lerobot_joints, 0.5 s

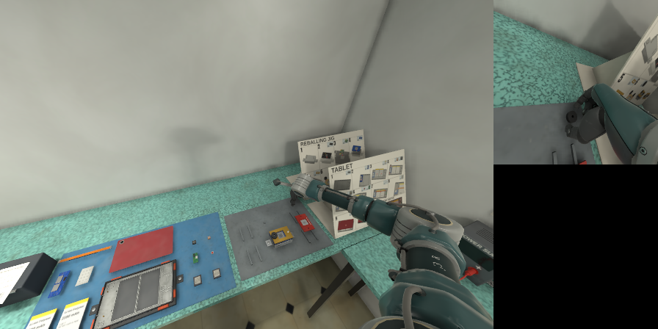R joints 44 66 -62 85 38 -58 71, 564 -454 20, -1 1 -100, 78 -63 -1, 23, tips 15 20 124, 15 73 125, 6 43 74, -10 41 66, -21 39 59. Torso joints 768. Base. Camera 134 -38 652, 75 -29 -60, -37 -93 0
{"j1.pos": 44.0, "j2.pos": 65.9, "j3.pos": -61.6, "j4.pos": 85.2, "j5.pos": 37.8, "j6.pos": -57.8, "j7.pos": 70.9, "grip.pos": 24, "thumb_x.pos": 14.8, "thumb_y.pos": 20.0, "thumb_z.pos": 123.8, "index_x.pos": 15.0, "index_y.pos": 72.9, "index_z.pos": 125.2, "middle_x.pos": 6.5, "middle_y.pos": 43.3, "middle_z.pos": 74.2, "ring_x.pos": -9.9, "ring_y.pos": 40.7, "ring_z.pos": 65.5, "little_x.pos": -21.4, "little_y.pos": 38.9, "little_z.pos": 59.1, "t1.pos": 768.4, "forward.pos": 0.0, "left.pos": 0.0, "turn_left.pos": 0.0}

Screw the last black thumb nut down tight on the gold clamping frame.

{"j1.pos": 43.5, "j2.pos": 65.3, "j3.pos": -61.7, "j4.pos": 84.3, "j5.pos": 37.2, "j6.pos": -57.0, "j7.pos": 71.2, "grip.pos": 24, "thumb_x.pos": 14.8, "thumb_y.pos": 20.1, "thumb_z.pos": 123.8, "index_x.pos": 15.7, "index_y.pos": 72.5, "index_z.pos": 125.1, "middle_x.pos": 6.5, "middle_y.pos": 43.5, "middle_z.pos": 74.1, "ring_x.pos": -9.9, "ring_y.pos": 40.6, "ring_z.pos": 65.0, "little_x.pos": -21.0, "little_y.pos": 38.9, "little_z.pos": 58.6, "t1.pos": 768.4, "forward.pos": 0.1, "left.pos": 0.0, "turn_left.pos": 0.0}
